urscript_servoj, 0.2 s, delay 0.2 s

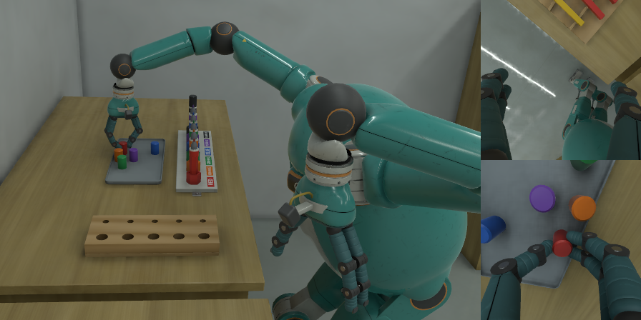R joints -38 144 48 68 127 -69 -8, 588 -396 38, 3 0 -100, 94 33 3, 14, tips 0 -16 145, 12 15 146, -12 15 146. L joints 112 147 -61 119 -59 106 -49, 239 498 215, 0 0 -100, 57 -82 0, 126, tips 0 75 145, 12 -74 147, -12 -74 147. Torso joints 341. Base. Camera 434 1098 653, -12 -91 -40, -99 11 5
servoj([-0.6610, 2.5199, 0.8357, 1.1928, 2.2117, -1.2049, -0.1340]) # right
rq_move(227) # right
set_thumb([0.000, -0.016, 0.145]) # right
set_index([0.012, 0.015, 0.146]) # right
set_middle([-0.012, 0.015, 0.146]) # right
servoj([1.9471, 2.5573, -1.0702, 2.0800, -1.0218, 1.8545, -0.8535]) # left
rq_move(0) # left
set_thumb([0.000, 0.075, 0.145]) # left
set_index([0.012, -0.074, 0.147]) # left
set_middle([-0.012, -0.074, 0.147]) # left
set_torso([0.341])
set_base([0.000, 0.000, 0.0000])

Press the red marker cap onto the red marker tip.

servoj([-0.6124, 2.5061, 0.8357, 1.2090, 2.2043, -1.2454, -0.1241]) # right
rq_move(255) # right
set_thumb([0.000, 0.006, 0.134]) # right
set_index([0.012, -0.002, 0.139]) # right
set_middle([-0.012, -0.003, 0.139]) # right
servoj([1.9476, 2.5584, -1.0708, 2.0801, -1.0218, 1.8545, -0.8544]) # left
